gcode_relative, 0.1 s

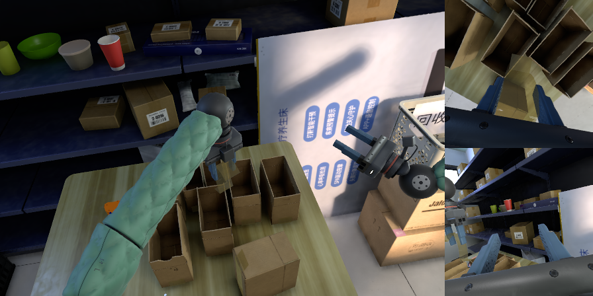R 706 306 374, 52 83 21, 84 -54 4, 62. L 600 633 328, 1 -1 -100, 66 -75 1, 48. Camera 25 492 979, 70 17 -69, 15 -99 -9

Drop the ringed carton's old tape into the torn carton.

T1 G91 G1 X-0.9 Y-0.7 Z3.0 A0.8 B-0.5 C-1.0 S61.7
T2 G91 G1 X-12.6 Y19.6 Z1.6 A0.0 B0.2 C-2.5 S37.7
